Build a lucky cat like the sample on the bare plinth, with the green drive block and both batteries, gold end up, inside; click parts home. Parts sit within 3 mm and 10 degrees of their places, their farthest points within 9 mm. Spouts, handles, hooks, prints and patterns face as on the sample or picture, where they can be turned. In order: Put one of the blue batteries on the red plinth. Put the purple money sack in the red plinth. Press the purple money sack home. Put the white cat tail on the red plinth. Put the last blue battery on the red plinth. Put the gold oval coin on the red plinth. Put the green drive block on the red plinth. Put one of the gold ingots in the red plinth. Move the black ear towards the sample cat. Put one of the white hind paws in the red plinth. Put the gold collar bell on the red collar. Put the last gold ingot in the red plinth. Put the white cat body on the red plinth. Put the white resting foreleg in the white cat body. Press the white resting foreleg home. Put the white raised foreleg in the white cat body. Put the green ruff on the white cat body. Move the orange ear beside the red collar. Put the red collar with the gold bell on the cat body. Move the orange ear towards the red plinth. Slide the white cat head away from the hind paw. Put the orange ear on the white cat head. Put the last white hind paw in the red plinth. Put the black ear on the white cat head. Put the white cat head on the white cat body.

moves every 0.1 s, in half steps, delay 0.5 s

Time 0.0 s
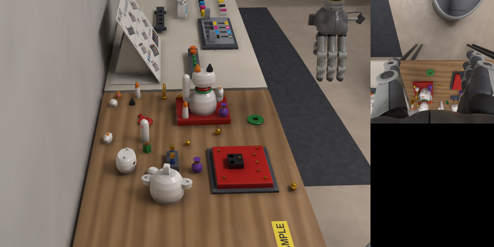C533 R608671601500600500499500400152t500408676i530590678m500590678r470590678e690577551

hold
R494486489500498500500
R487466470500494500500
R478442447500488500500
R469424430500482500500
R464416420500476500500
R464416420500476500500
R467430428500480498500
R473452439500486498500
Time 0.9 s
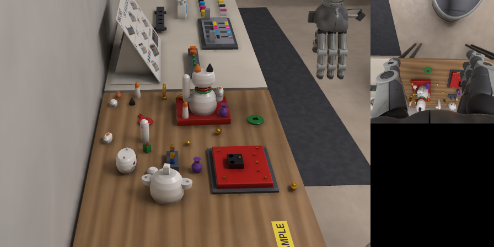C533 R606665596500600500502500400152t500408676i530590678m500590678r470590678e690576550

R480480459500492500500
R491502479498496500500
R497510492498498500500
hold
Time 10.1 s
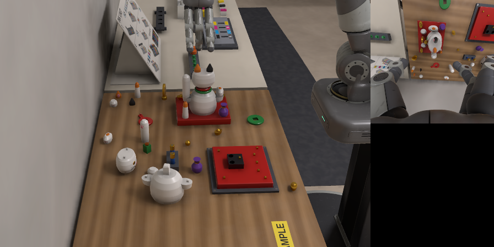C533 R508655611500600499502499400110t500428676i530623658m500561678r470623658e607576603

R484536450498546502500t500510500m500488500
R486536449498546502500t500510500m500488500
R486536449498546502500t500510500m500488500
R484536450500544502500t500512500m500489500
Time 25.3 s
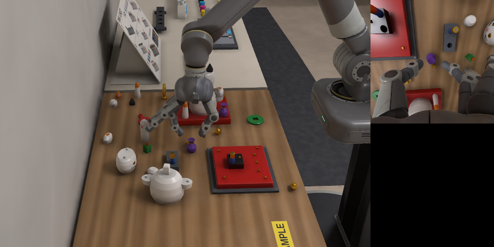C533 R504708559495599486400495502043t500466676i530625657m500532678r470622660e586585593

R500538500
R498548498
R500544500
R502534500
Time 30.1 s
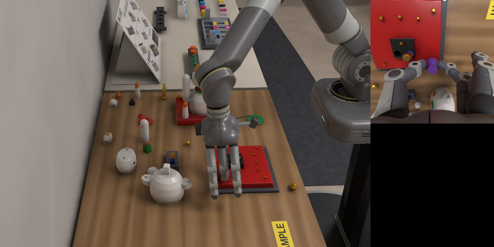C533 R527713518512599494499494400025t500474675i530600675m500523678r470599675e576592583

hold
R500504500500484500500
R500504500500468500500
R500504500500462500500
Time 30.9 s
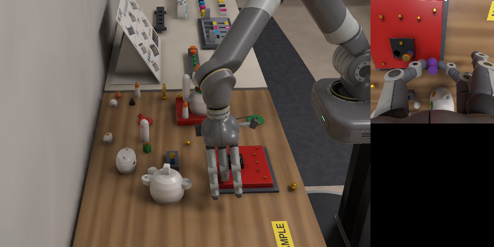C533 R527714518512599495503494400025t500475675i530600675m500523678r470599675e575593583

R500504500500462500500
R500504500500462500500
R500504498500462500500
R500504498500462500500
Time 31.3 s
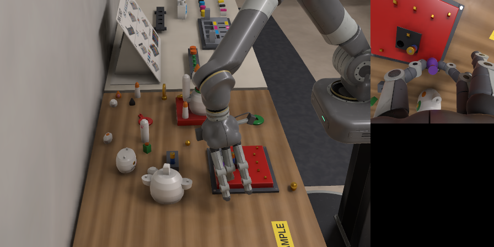C533 R527714518513599499531494405025t500475675i530600675m500523678r470599675e573594583

R502506500500460500500
R502506500500460500500e488510502
R500504500502462500500
R500504500502462500500
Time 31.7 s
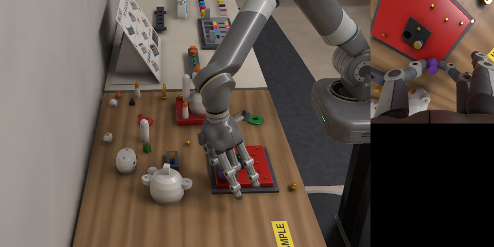C533 R527714518513599502558494418025t500475675i530600675m500523678r470599675e572596583

R502504498500462500500
R500504500500462500500
R500504500500462500500
R502504500500462500500
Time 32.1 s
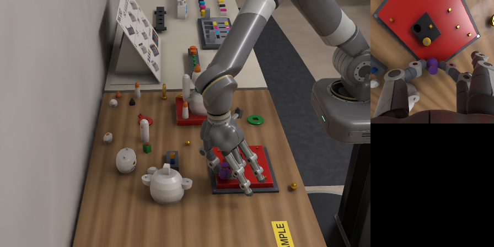C533 R527714518511599506579494439025t500475675i530600675m500522678r470599675e570597583

R502504502500464500500
R500500500500478500500
hold
hold
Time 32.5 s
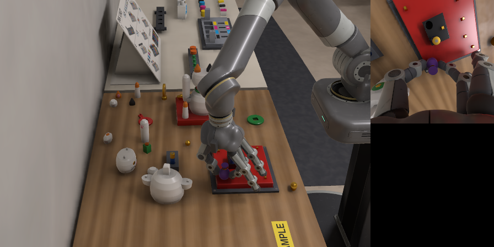C533 R527714518509599509593495464025t500475675i530600675m500523678r470599675e569598583

R500500500500500500500
Rt500504499m500493498
Rt500501500m500498500
Rt500499500m500501500
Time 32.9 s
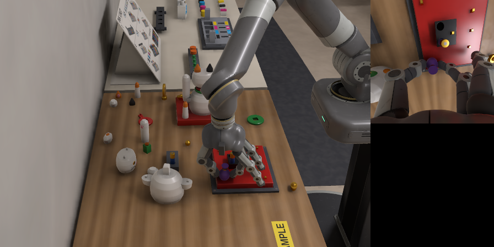C533 R527714518507599511599494487025t500475675i530600675m500523678r470599675e569598583

Rt500498500m500502500
Rt500497500m500503500
Rt500496500m500504500
Rt500494500i500512493m500506500r500512492
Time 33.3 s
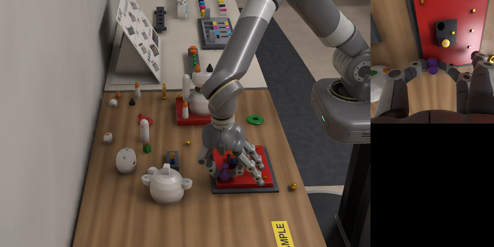C533 R527714518507599511599494488025t500475675i530600675m500523678r470599675e569598583

Rt500496500i500515491r500519488
Rt500497500i500514491r500519487
Ri500509494r500514490
Ri500505496
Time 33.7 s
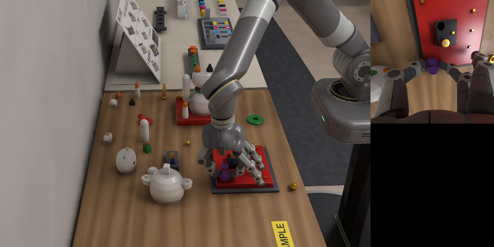C533 R527714518507599511599494488030t500472676i530600675m500525678r470599675e569598583

Ri500506495
R500496500i500508493r500505496
R500482500i500507494r500505496
R500464500
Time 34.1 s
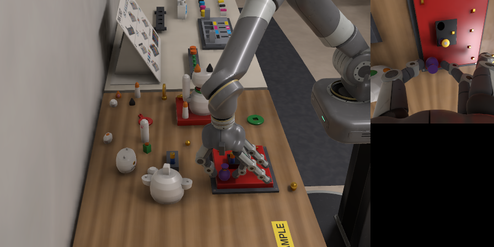C533 R527714518507599511599494488040t500468676i530613667m500531678r470616664e569598583

R502450500
R506448499r500502498
R522462497
R536482495
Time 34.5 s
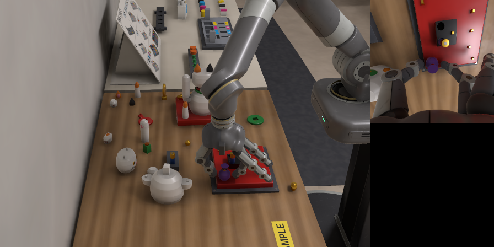C533 R527714518507599511599494488041t500467676i530621660m500531678r470622660e569598583

R538498494
R530512496
R516520498
R506522499
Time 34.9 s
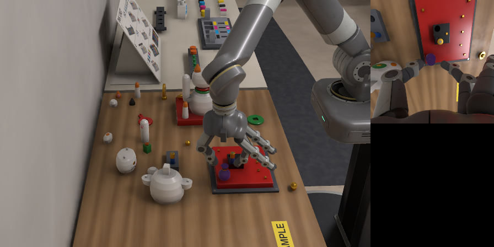C533 R528703517507599511599495488041t500467676i530625657m500531678r470623659e573594584

R502526502
R503530504t500499501
Rt500498502
Rt500497503
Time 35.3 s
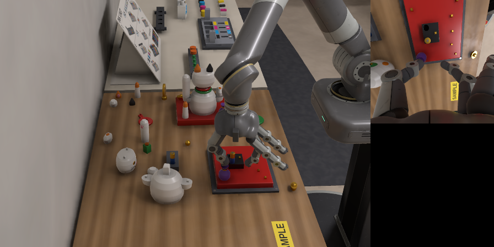C533 R535704516507599511599495488041t500467675i530625657m500531678r470623659e577592584

R505526505t500496503
Rt500496504
R505528505t500495504
R505534505
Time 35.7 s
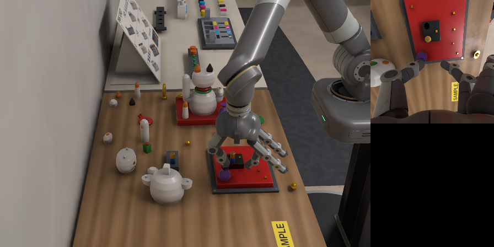C533 R535704516504599511599498488039t500469674i530625657m500531678r470623659e577591584

R505538505t500494504
R505540505
Rt500493504
hold
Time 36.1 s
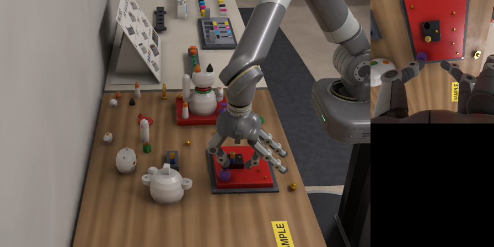C533 R535704516503599511599499488039t500469675i530625657m500531678r470623659e577591584

Rt500493504
Rt500492504
R505544505
R505548505
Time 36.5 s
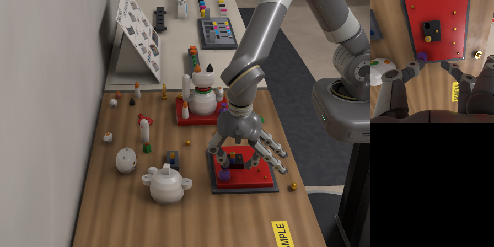C533 R535704516501599511599500488039t500469675i530625657m500531678r470623659e578591584

hold
Rt500492504
Rt500491504
hold
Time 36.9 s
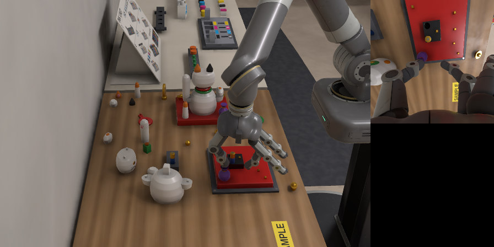C533 R535704516501599511599501488040t500468676i530625657m500531678r470623659e578591584

R505544507
R505532507t500491504
R503516508
R501506504t500492503
R501496504
R498490502
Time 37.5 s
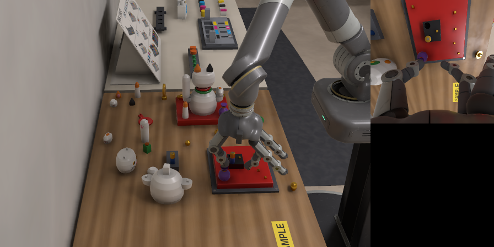C533 R535705516500599511599502487040t500468675i530625657m500531678r470623659e578590583

R498488500t500497500
R500492500t500505498
Rt500507497
hold
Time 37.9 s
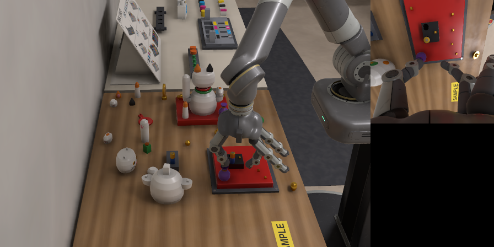C533 R536704516503599511599498488043t500465678i530625657m500531678r470623659e578591584

hold
R493482509
R485466522
R469468549500504500500
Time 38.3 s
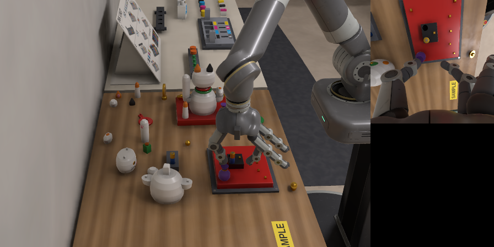C533 R536701516507599511599495488048t500461678i530625657m500531678r470623659e578591584

R454482574500510500500
R443494591498516500500
R438500598498520500500
R436502600498522500500
